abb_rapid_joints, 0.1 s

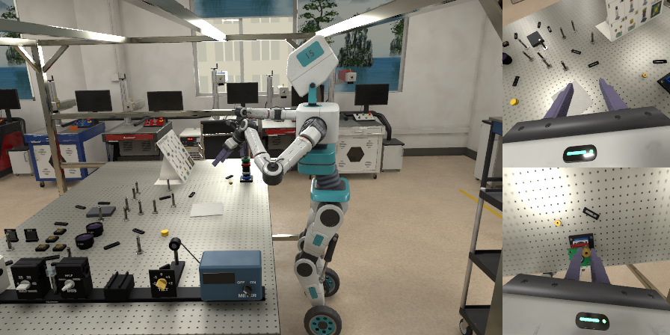R joints 83 39 -75 93 -95 101 57, 493 -198 166, -1 0 -100, -8 -100 0, 19. L joints 45 49 -31 127 -130 90 37, 524 217 233, 65 -17 -74, -25 -97 0, 65. Torso joints 376. Base. Camera -1 1916 741, 20 -94 -29, -98 -20 -2
T_ROB_R: MoveAbsJ [82.6,38.8,-75.4,92.7,-94.8,100.9,57.2], vmax, fine, tool0;
T_ROB_R: g_MoveTo 19.5;
T_ROB_L: MoveAbsJ [45.5,49.4,-31.1,127.0,-129.7,90.2,36.8], vmax, fine, tool0;
T_ROB_L: g_MoveTo 64.7;
Set_torso [376.0];
Set_base [0.0,0.0,0.0];

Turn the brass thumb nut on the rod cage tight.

T_ROB_R: MoveAbsJ [82.1,38.5,-74.4,92.4,-95.6,101.3,84.0], vmax, fine, tool0;
T_ROB_R: g_MoveTo 0.0;
T_ROB_L: MoveAbsJ [45.4,49.4,-31.1,126.9,-129.7,90.1,36.8], vmax, fine, tool0;
